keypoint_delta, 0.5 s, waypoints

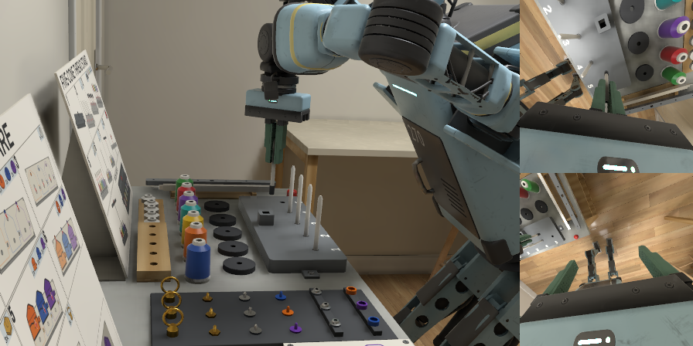R 70 47 1444, 0 100 0, -7 0 100, 110. L 44 261 1132, 1 100 -1, -91 1 41, 6. Base. Camera 383, 2 25 97, 100 -7 0

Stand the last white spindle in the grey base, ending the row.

R500500500 L522512537506500498495500503 B500500500
